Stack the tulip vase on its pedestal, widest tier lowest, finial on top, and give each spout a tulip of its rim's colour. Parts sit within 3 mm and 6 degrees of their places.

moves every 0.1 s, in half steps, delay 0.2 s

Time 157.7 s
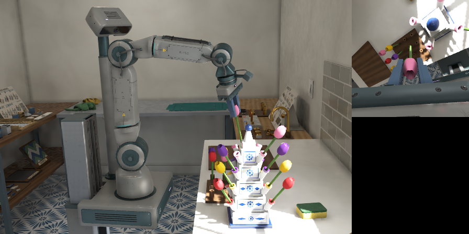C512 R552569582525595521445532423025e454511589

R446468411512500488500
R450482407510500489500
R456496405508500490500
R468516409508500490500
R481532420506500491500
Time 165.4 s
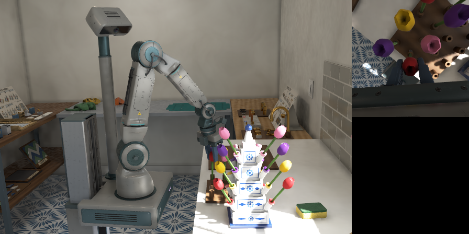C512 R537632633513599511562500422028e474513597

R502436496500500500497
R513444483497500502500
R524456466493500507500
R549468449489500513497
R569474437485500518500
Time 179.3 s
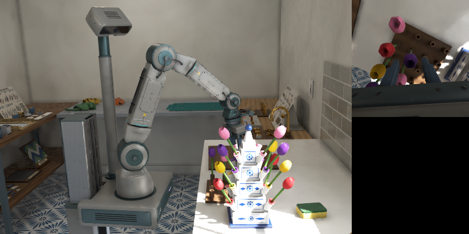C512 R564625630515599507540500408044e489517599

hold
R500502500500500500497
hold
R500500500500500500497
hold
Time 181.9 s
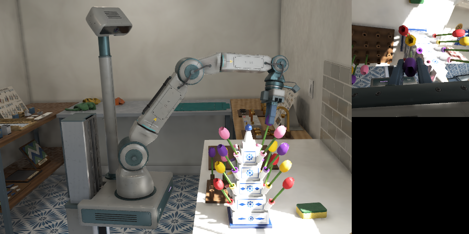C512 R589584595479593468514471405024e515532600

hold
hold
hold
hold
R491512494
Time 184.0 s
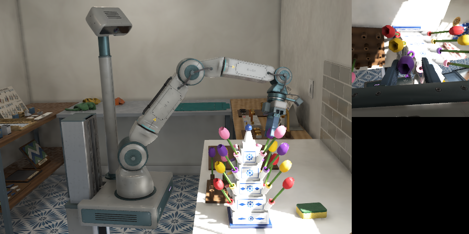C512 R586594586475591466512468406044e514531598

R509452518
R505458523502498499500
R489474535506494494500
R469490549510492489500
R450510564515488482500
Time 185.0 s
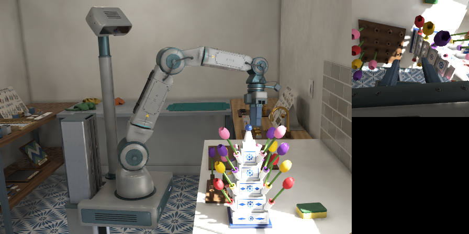C512 R575589607496598478519480404044e494519599

R442552562522482475500
R441554560523482476500
R443560556521484477500
R446564550520486479500
R462558533514490484500
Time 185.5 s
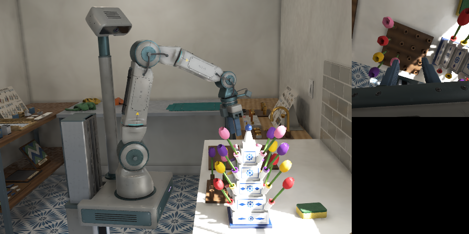C512 R559603624520598500532494405044e471512595

R482546516508494490500
R495526508
R499508503
hold
R501500497
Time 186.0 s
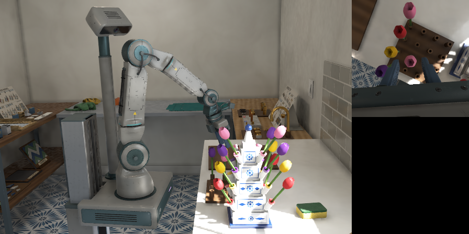C512 R551616632532594513539499408044e466511595

R502504499
R500518500
R498534501
R500554500
R500564500502498499497
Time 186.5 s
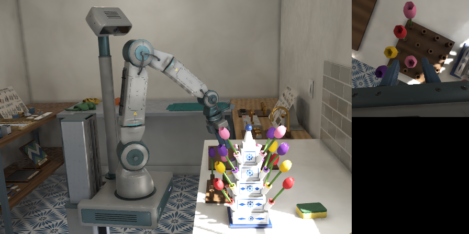C512 R550618632532594513539500408044e467512595

R500556500
R500538500500500500497
R498518501
R498506501500500500497
hold
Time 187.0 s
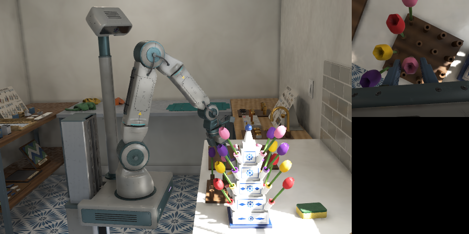C512 R551632632532594514540500408038e477513598

R500498500500500500497
R502498499
R500500500500500500497
R500500500
R500500500500500500497
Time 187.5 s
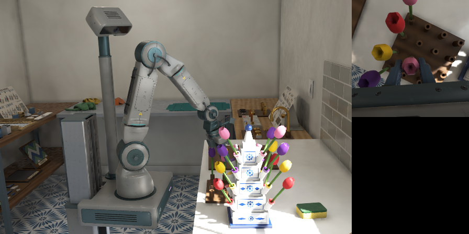C512 R550632632532594514540500408032e478514598

hold
R500496500500500500497
R500478500
R500454500500500500497
R499430498
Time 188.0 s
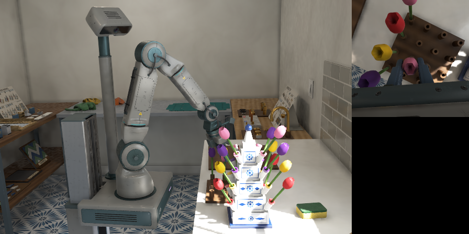C512 R550632632531594514540500408027e476513598

R503416493498500504500
R516410483494500509497
R532414471488500515500
R543420459485500518500
R551426450484500519500
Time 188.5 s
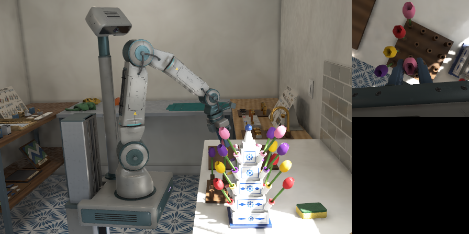C512 R552613630529595511540499408025e466511594

R554430446484500519500
R556434442482500520500
R558438441480500521500
R558440438480500521500
R560442437482500520500e578526513
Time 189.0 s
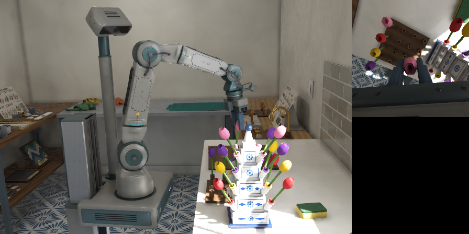C512 R567591616509599495541492409024e481514596

R559442436483500518500e581532514
R560442437484500517500
R560444437488500515500
R552454440
R541468449497500502500
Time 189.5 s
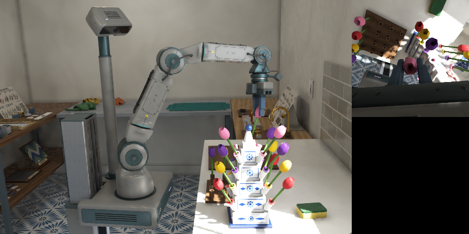C512 R581576601493598481543485411024e499521598

R521486466
R507504481
R499508491
hold
hold
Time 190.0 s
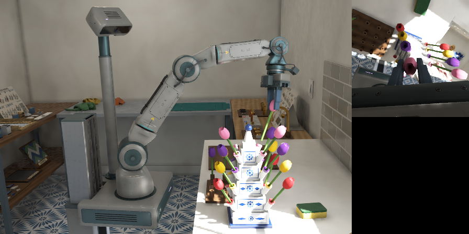C512 R590569589490597478543484411024e510528596

hold
hold
R492512495
R485526491
R480534486
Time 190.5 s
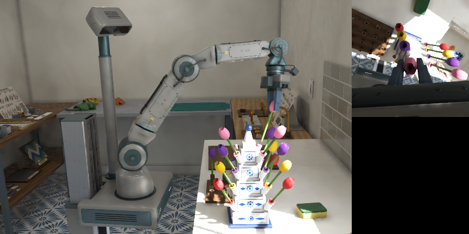C512 R590570589490597477543484411024e510527595

R482538485
R484534486
R487526489
R491512494
hold
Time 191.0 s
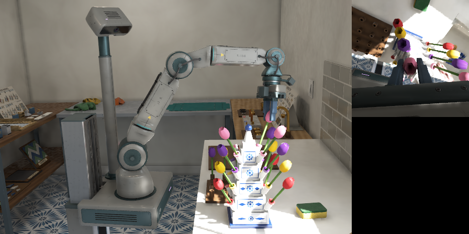C512 R585580585490597477543484411024e503523594

R500500500501500502500
hold
hold
R500500500500500500520
hold
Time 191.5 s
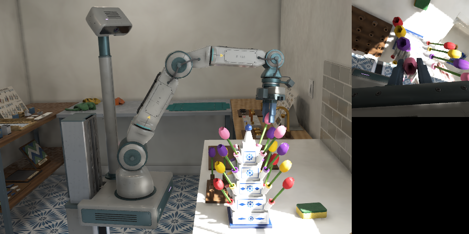C512 R584580585489597478543484411024e503523594

hold
hold
R500496500
R505480504
R508460509
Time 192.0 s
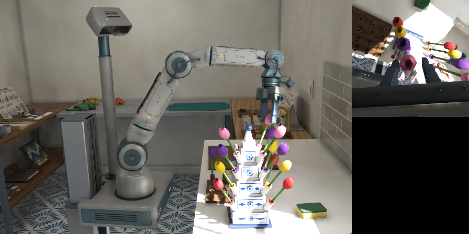C512 R584580585489597478543484411044e503523594

R508450514
R504452518
R497466533
R488484550502500499500
R479508569505502497500
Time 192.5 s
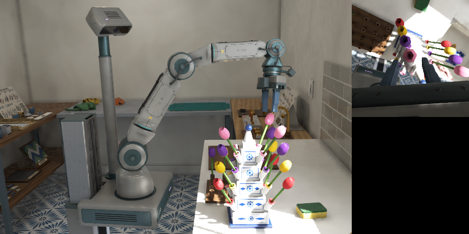C512 R586569590489597478543484411044e506525595

R471530583509502495500
R468548585510500496500
R469558583510500496500
R470564582511502495500
R471566579511502495500
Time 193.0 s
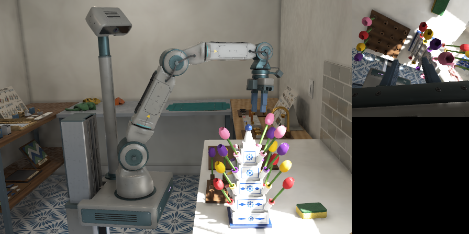C512 R578578611492599484542489410044e498521600

R471570574511502495500
R474572572510500494500
R473574571510500494500
R472576569511502495500
R473576563510502496500
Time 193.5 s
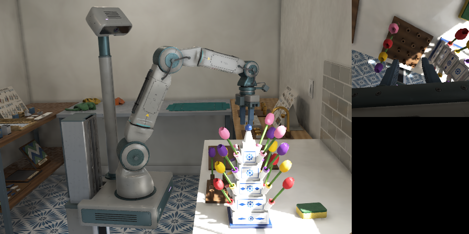C512 R572595629497600493541495409044e494519602

R475576555508500498500
R483564537505500497500
R490548518
R496524505
R500508500
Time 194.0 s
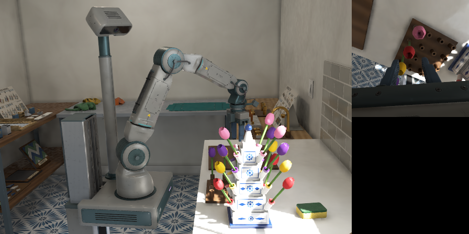C512 R565614643500600500540500408044e494520606

hold
hold
R500516500
R500536500
R500556500
R501562497500500500497
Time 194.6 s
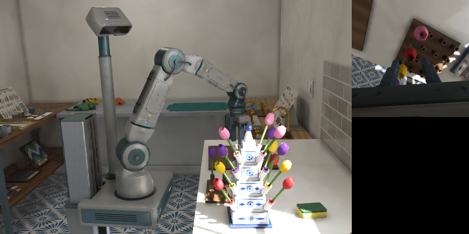C512 R565618644500600500540500408044e496521607

R499554498
R500538500500500500497
R500520500
R500506500500500500497
hold
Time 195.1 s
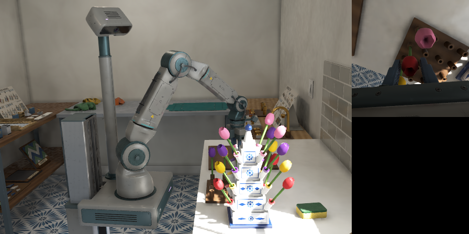C512 R565632643500600500540500408038e501524609

R499498498500500500497
hold
R500500500500500500497
R500500500
R500500500500500500497
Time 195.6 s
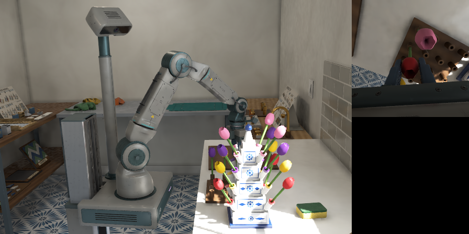C512 R565632643500600500540500408032e502525609

hold
R500496500502500499497
R500476500
R500452500500500500497
R499436498
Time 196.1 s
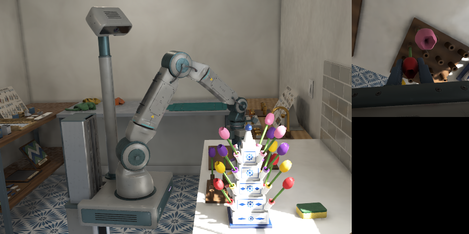C512 R565632643500600500540500408027e502524609

R497432495497500499500
R485440479491500494497
R469452461487500489500
R449462440481500484500
R439470423476500480500
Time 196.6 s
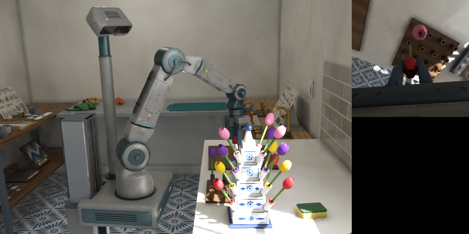C512 R564617641502600497540497408025e493520606

R431478414472500477500
R430486412471500476497
R432490413472500477500
R432492413473500479500
R437496417477500481500
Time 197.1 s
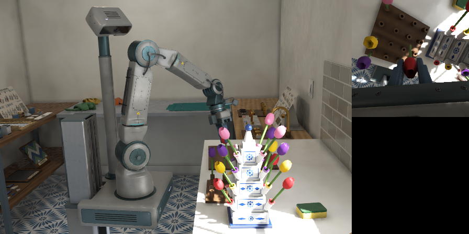C512 R548610621521595476537470412024e469512597

R447502425482500485500
R469510446489502493500
R491516470
R502512487
hold
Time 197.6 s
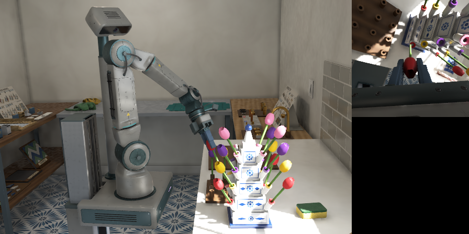C512 R533610600535584459530449419024e450511588

hold
hold
R503510493
R505518485
R510528482
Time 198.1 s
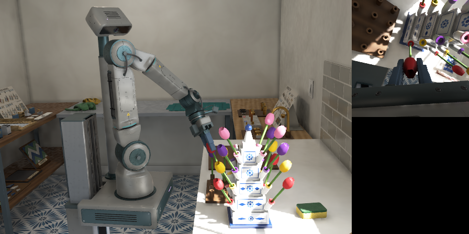C512 R533611599535585459530449419024e451511589

R515532482
R516532483
R512530485
R507524489
R506516491
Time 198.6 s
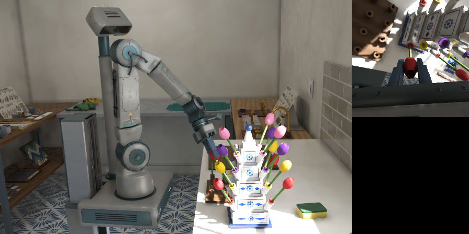C512 R536618595534585459530449419024e457511591

hold
R502502499
hold
hold
R500500500500498500520
hold
